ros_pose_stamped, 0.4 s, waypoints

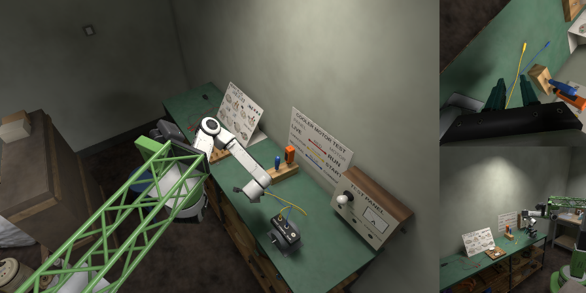R 702 -79 166, 46 18 -87, 74 46 49, 32. Base. Camera 25 -433 1336, 54 44 -72, 54 -84 -10
pose: {position: {x: 0.7023, y: -0.0787, z: 0.1659}, orientation: {x: 0.482, y: 0.837, z: 0.199, w: 0.162}}
gripper: {position: 0.0320}
base: {forward: 0.0000, left: 0.0000, turn_left: 0.000}

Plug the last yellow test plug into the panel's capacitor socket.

pose: {position: {x: 0.7461, y: -0.0237, z: 0.1550}, orientation: {x: 0.576, y: 0.772, z: 0.269, w: -0.016}}
